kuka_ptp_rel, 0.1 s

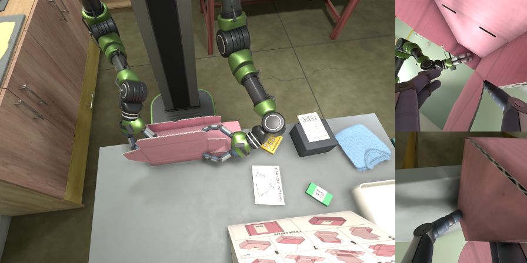R joints -20 -16 109 -37 -66 -53, 491 -121 29, 62 32 -71, -19 95 26, 3, tips 0 -5 140, 12 16 143, -12 15 147. L joints 14 12 72 65 -79 -164, 519 105 97, -27 -95 -16, 86 -16 -49, 74, tips 0 46 145, 12 -45 147, -12 -45 147. Torso joints 659. Base. Camera 843 67 819, -46 1 -89, 12 99 -5

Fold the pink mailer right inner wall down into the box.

R: GRIP(0.2)
L: PTP_REL {A1 1.10, A2 0.80, A3 -0.98, A4 0.19, A5 -0.15, A6 0.13}
L: GRIP(73.2)
